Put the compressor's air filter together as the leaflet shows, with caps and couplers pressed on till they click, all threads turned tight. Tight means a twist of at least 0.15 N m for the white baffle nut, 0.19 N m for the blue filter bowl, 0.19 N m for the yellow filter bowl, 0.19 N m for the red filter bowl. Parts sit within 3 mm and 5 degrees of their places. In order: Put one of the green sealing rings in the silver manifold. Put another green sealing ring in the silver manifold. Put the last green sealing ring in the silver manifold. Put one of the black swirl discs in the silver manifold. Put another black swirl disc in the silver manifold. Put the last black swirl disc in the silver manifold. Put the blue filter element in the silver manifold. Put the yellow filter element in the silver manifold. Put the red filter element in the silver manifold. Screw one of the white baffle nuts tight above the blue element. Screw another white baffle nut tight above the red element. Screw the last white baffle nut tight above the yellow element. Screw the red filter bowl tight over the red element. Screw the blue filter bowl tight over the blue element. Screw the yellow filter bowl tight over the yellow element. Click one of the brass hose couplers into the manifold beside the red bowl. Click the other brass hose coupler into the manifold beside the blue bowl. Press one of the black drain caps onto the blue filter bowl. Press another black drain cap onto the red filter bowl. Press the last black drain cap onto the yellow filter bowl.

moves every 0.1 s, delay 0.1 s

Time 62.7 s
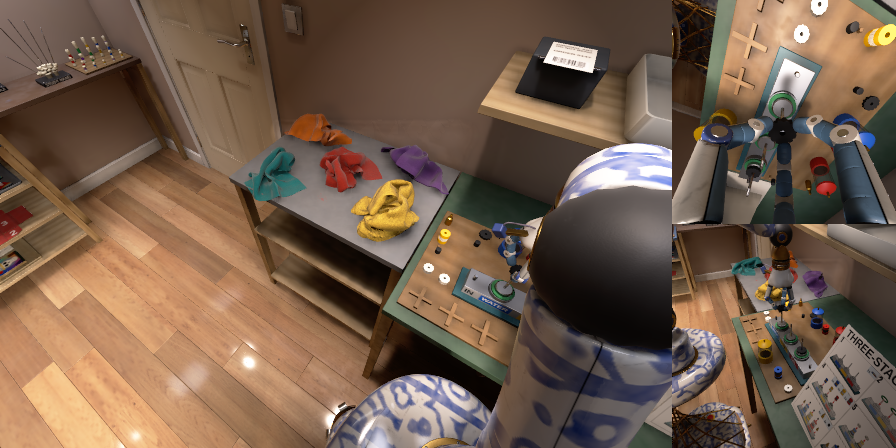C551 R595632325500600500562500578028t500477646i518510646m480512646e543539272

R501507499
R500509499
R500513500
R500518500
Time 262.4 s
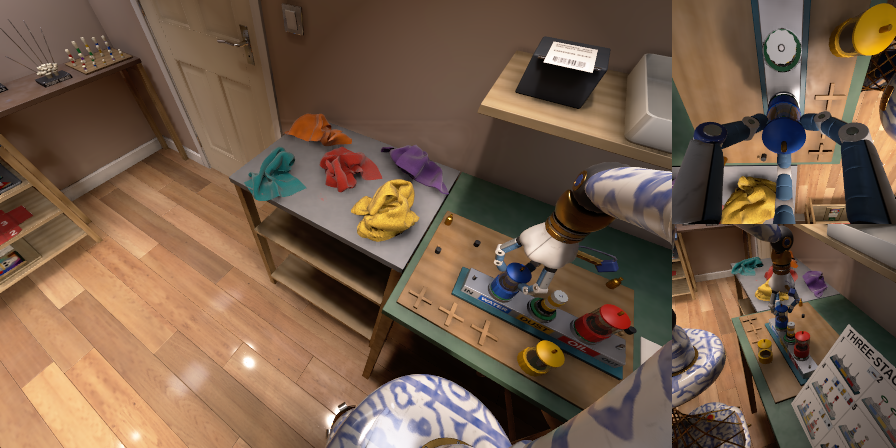C551 R596635324500600500411500455043t500471646i525514645m474516646e564536261

R500500500500544500500
R500499500500555500500
R500499500499556500500
R500500500499556500500
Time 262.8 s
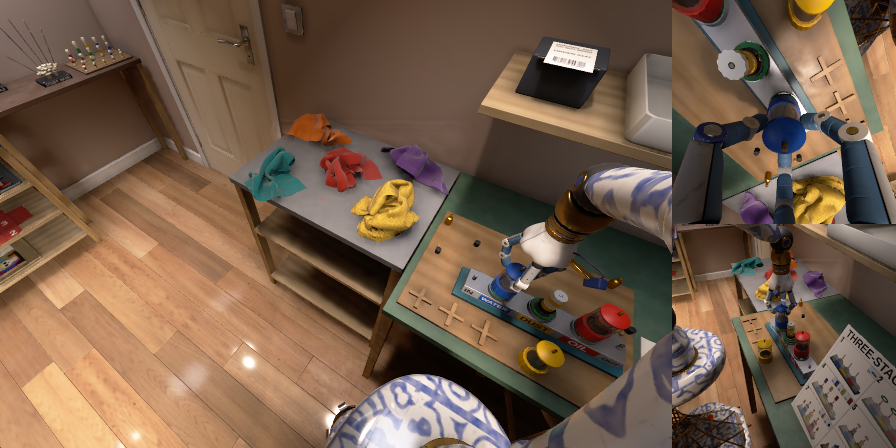C551 R596635324500600500402500520043t500471646i525514645m474516646e563536261

R500499500500556500500
R500499500500556500500
R500499501499556500500i485494494m515488493
R500499501499556500500
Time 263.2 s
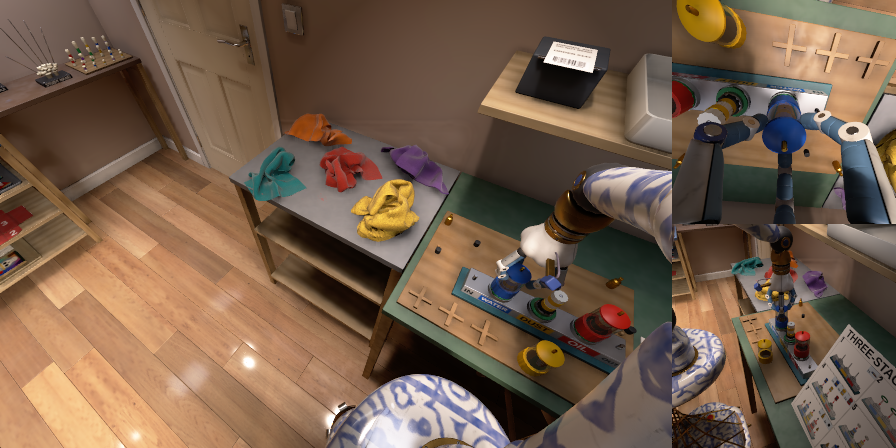C551 R596635324500600500450500587043t500471646i526514646m474516646e561536262

R500499500500556500500
R500499500500556500500
R500499500500556500500
R500499500500556500500
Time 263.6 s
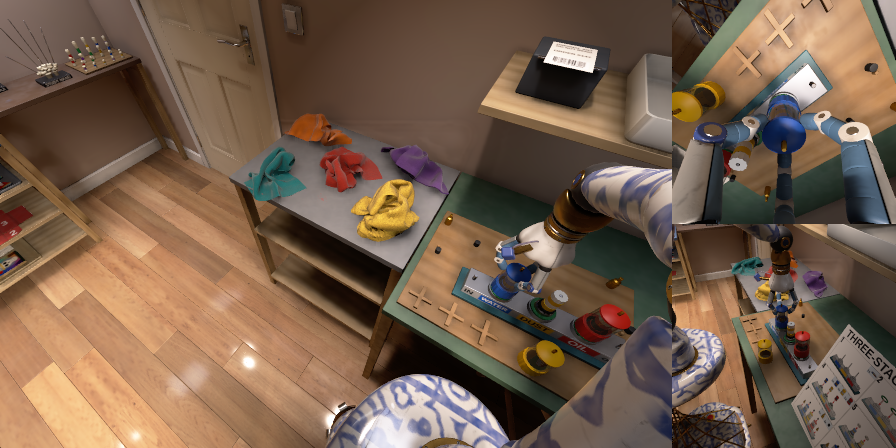C551 R596635325500600500533500595043t500471646i525514645m474516646e559536263

R500499500500556500500
R500499500500556500500
R500499500500556500500
R500499500500556500500
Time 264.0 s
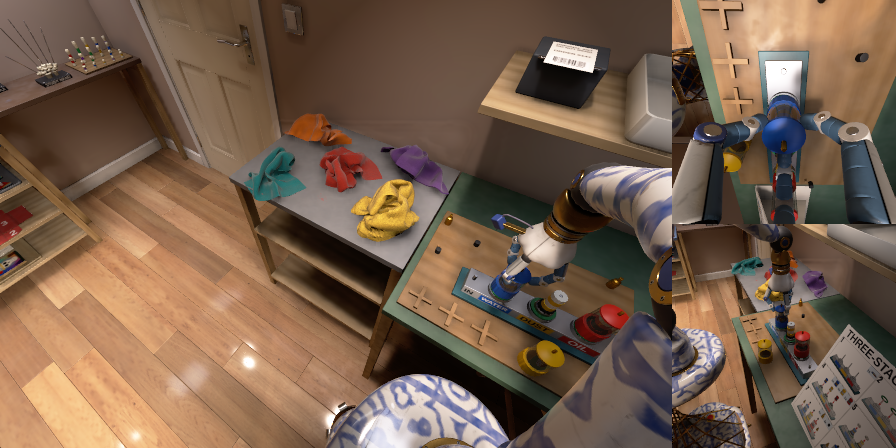C551 R596635325500600500593500538043t500471646i525514645m474516646e557536264

R500499500500556500500
R500499500500556500500
R500499500500556500500i485494494m514488493e492501505
R500499499500556500500
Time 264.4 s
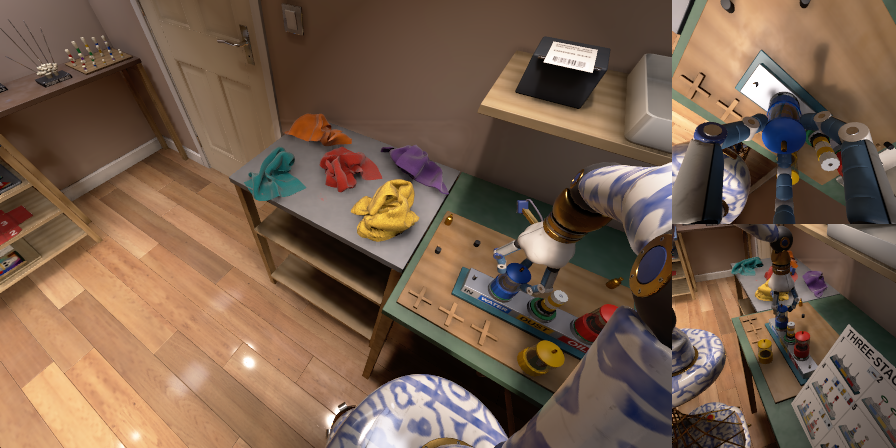C551 R596636325500600500589500455043t500471646i525514645m474516646e555536265

R500499499500556500500
R500499499500556500500
R499499500500556500500
R499499500500556499500
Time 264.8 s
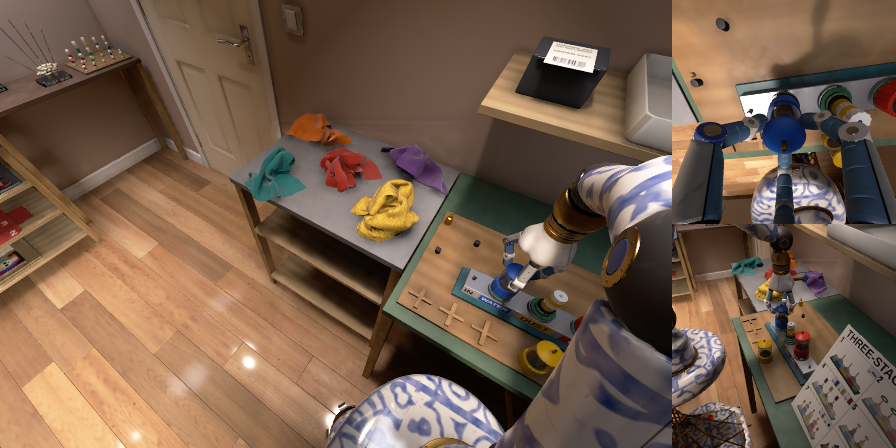C551 R596636325500600500525500403043t500471646i526513645m475516646e552537267

R500499500500552499500i482497494m512485494
R500499500500533500500
R500499499500513500500i478504494m510482494
Rt500511496i478508494m509479493
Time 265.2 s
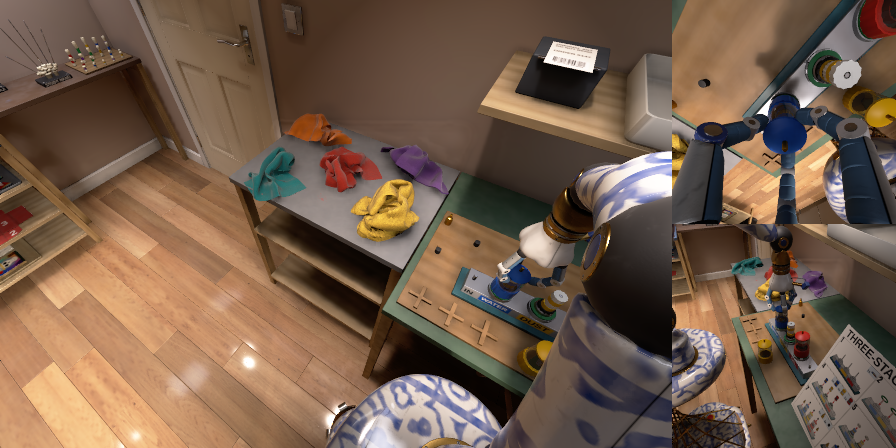C551 R596636325500600500466500406043t500472646i528506645m477520646e550537269

Rt500510496i479510495m507479493
Rt500508497i485504496m508486495
Rt500503499i495501499m502495499
Rt500499500i501500500m500501500
Rt500499500i501501500m499500500
Rt500498500i501501500m498501500
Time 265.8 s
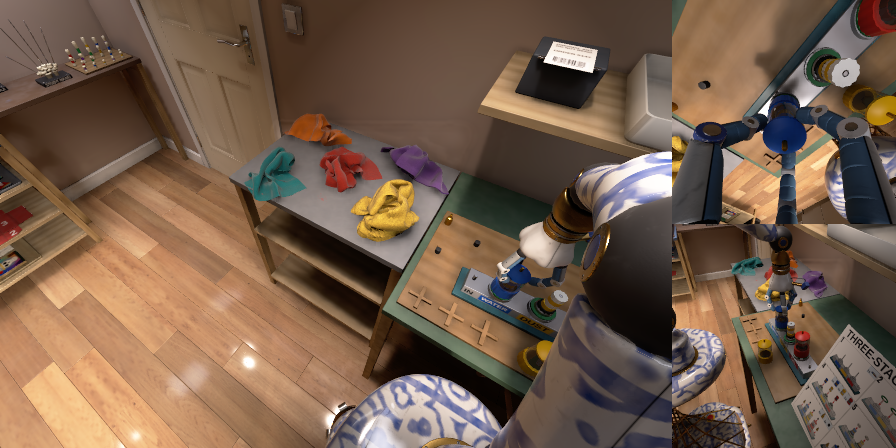C551 R596636325500600500465501406046t500470646i530506645m476521646e550537269

Rt500498500i501502500m497501500
Rt500495500i503505500m495501500
Rt500495500i503507500m495499500
Ri501508501m495498501
Ri499507501m497498501
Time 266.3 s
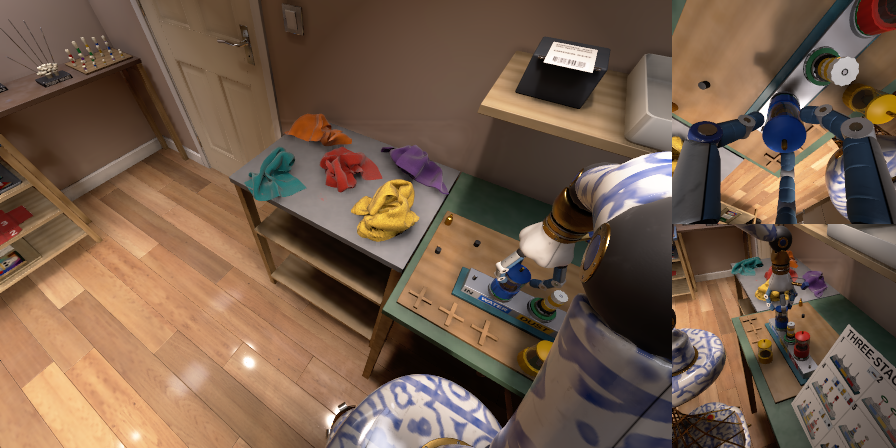C551 R595636325500600500465500406054t500465646i533511645m472521646e549537269

Rm498498501
hold
hold
R500494499500498500500
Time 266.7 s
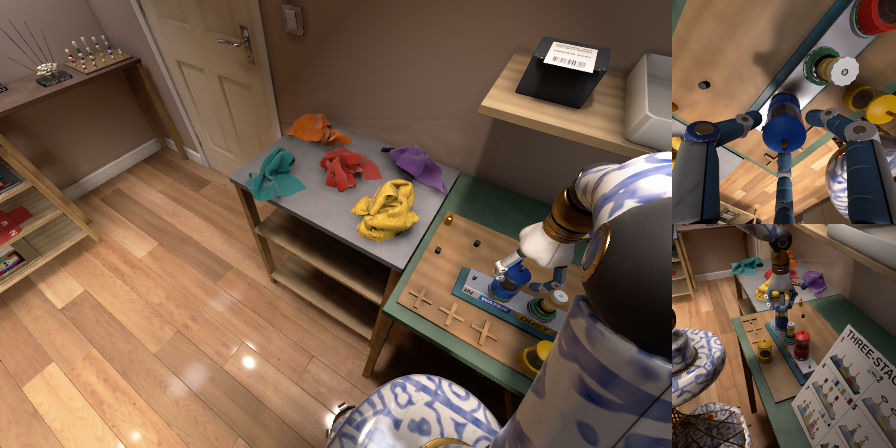C551 R595636325500600500465500406057t500464646i532518646m468519647e550537269

R501486497500494500500
R502476492500483500500
R503471486499471501500t500498501i501502501m498501500
R504478480499459501500
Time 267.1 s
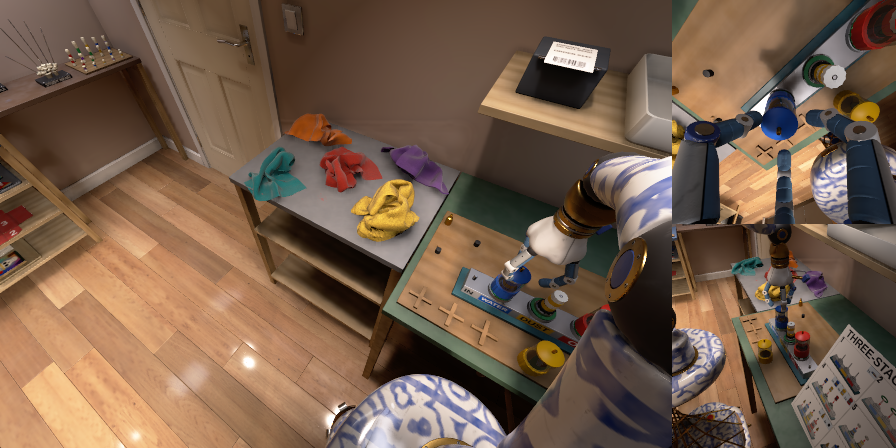C551 R596628322500600500483501401057t500464646i532518646m468519647e550535264

R506489477500452500500i501501500
R506496475500449500500
R506499475499448500500
R506499475499448500500
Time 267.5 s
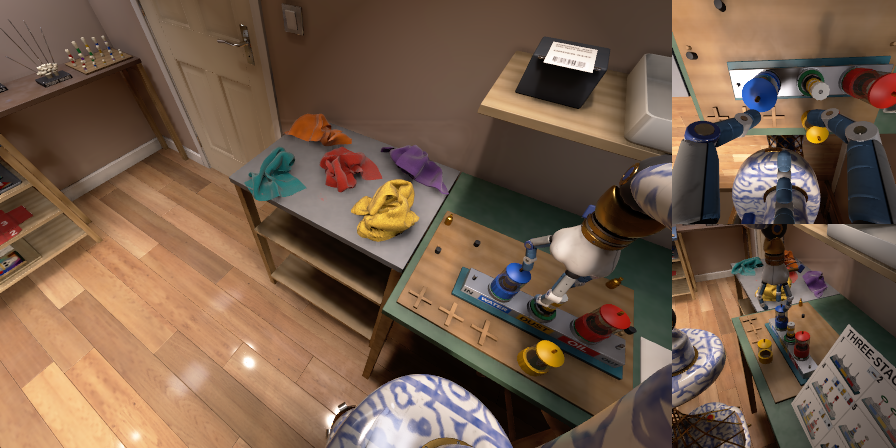C551 R598623312500600501553500415061t500462647i533519647m467520647e552532253

R506499475499448500500
R506500475500448500500
R505501476500448500500
R506504475499448500500
